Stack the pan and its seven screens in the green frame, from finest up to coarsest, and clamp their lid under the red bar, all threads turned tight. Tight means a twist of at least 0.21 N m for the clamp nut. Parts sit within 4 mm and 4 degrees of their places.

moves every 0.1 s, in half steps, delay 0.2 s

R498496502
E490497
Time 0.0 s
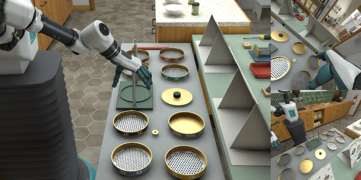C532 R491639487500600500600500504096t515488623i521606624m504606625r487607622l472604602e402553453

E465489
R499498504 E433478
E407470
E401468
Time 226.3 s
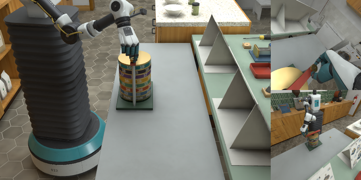C532 R492649556500600501525501403012t513529624i516565625m507545563r490541557l478541551e420639609

R504496507498596501500t508508498i501491497
R506496506498584501500t509505499i500494498
R507494503500562500500t509504500i500495499r500500501
R502494503500534500500t508507499i500492498
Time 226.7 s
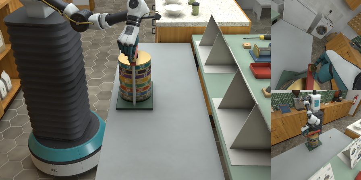C532 R491649556500600501455500411010t510529623i516563625m507545563r490543556l478541551e433625614

Rt507512497i502486496
Rt504511497i502487496r500500499
Rt503510498i502488497
Rt502507498i501492498
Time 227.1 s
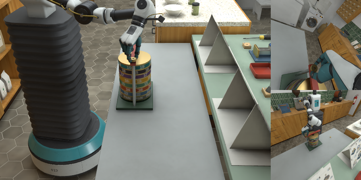C532 R492649556500600500437500422012t517528624i515565625m507545563r490543557l478541551e438615613

R499496503500496500500t500502500i500498500r500500501
R499496503501492497500t500499500i500501500
R497496502500484488500t500497500i500503500
R492498502502478476500t500495500i500505500m500500501
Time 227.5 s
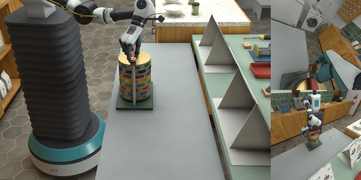C532 R493649556500600501439500421013t516527625i515566626m507545563r490543557l478541551e438615614

R490498503502474468500t499491500i500509500m500499505r500498504l501498502
R491498501502472468500t499493500i500507500m500498507r500499504l500498505
R493498500502472468500t499496500i500503500m500499507r500500504
R493498500502472468500m499500506r500500504
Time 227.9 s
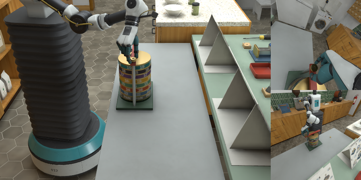C532 R492649557516599503452510413023t516521625i515574626m507544566r490541559l479540552e432626613

R493498500503472466500r500500502l500500502
R493498500503472466500r500500502
R493500500501472467500r500500502l501500502
R493500500501472467500m500500501
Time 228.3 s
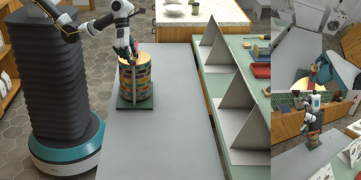C532 R492649556536593509473520406026t515518625i515575626m506543573r490542563l478539557e421638609

R496500500501472467500r500499501l500500502
R496498500504472467500r500499501l500500502
R496500500504472467500
R495500499503472466500
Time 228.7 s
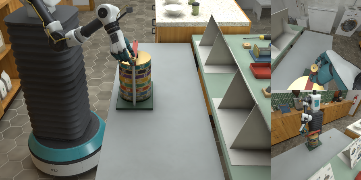C532 R492649556553583518496524403026t515518625i515575626m506543574r490541565l479539559e407646602

R495500499503470466500
R495500499503470466500
R496500498503472466500
R496500498503472466500
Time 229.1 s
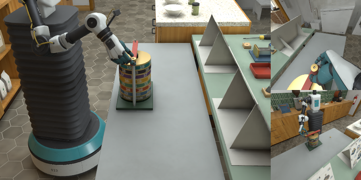C532 R492650556565570531520524405026t515518625i515576626m506543574r490541566l479539560e389648592

R497500499504472467500
R499502498504472467500i500499499
R499504498503472466500i500498499
R498504497501472467500t500501500
